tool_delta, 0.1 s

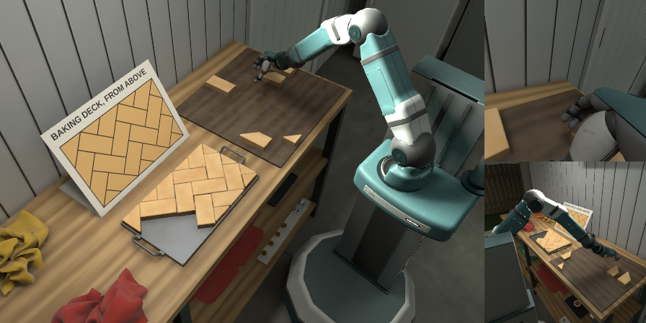R 83 1034 1338, -53 85 4, 0 -4 100, 63, tips 15 7 125, 21 86 125, 4 86 125. Base. Camera 1114, 2 76 65, 100 -3 0

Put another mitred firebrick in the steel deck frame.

R500500500500500500501t500500500i500500500m500500500 B500500437
